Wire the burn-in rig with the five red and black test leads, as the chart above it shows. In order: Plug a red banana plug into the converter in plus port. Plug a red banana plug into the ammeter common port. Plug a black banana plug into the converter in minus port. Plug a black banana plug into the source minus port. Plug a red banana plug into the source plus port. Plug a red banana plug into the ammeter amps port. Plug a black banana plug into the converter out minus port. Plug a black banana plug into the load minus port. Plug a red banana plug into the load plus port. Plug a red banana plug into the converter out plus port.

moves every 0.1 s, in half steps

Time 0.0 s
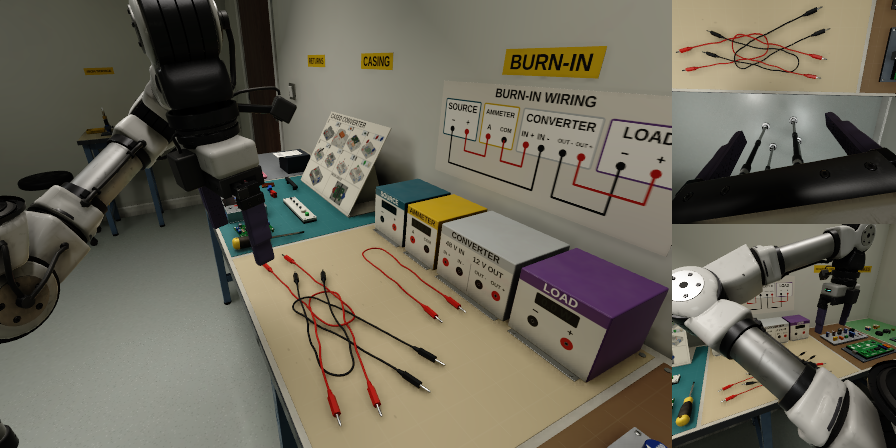C526 R465549347508599509565502424110e418522414

hold
B504497500
B513491500
B521486500
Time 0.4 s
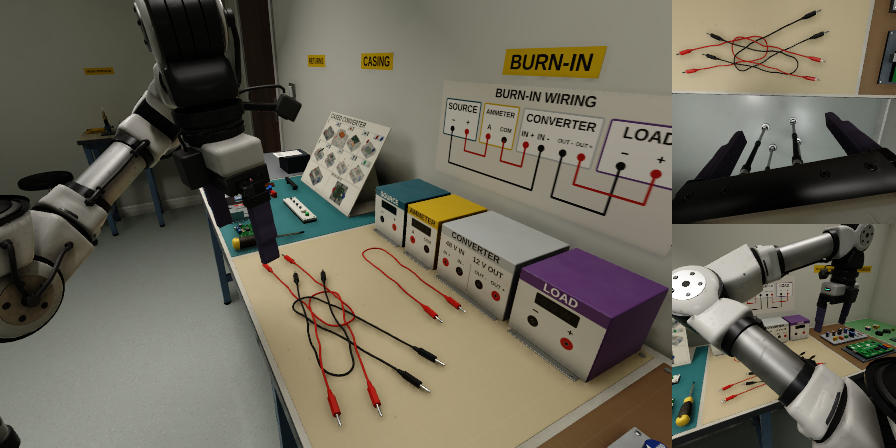C526 R468549347508599510565502424110e420522414

B522485500
hold
hold
hold
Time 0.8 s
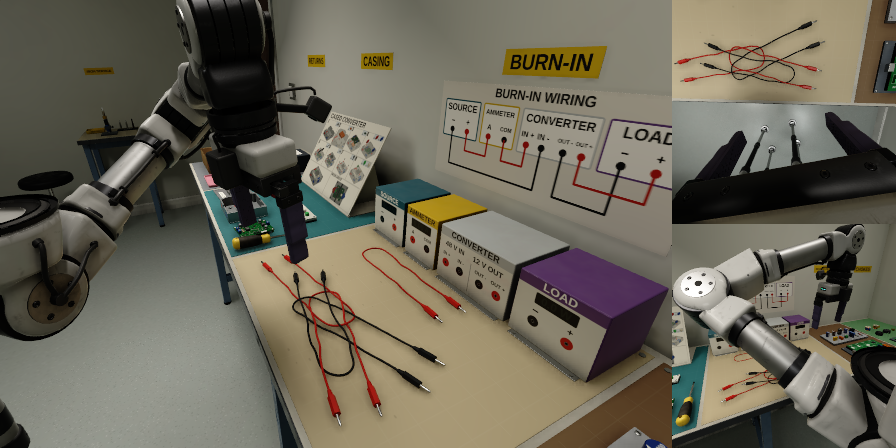C526 R475549348508599509565502424110e427522415

hold
hold
hold
hold
